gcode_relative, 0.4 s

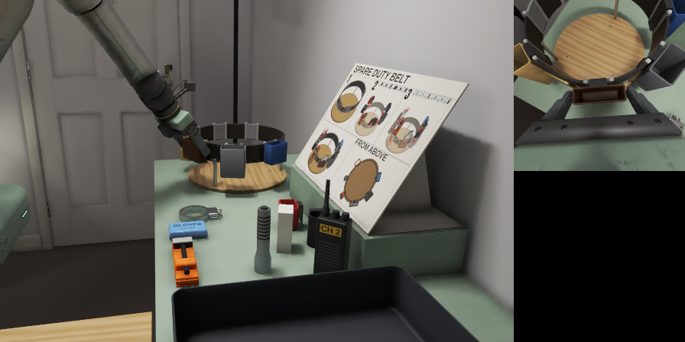R 544 259 121, 50 29 -82, 50 -87 0, 97. Camera 448 -888 434, 22 92 -32, 97 -23 2

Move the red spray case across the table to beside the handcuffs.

G91 G1 X-1.5 Y-6.3 Z55.4 A0.0 B0.0 C-1.1 S97.5
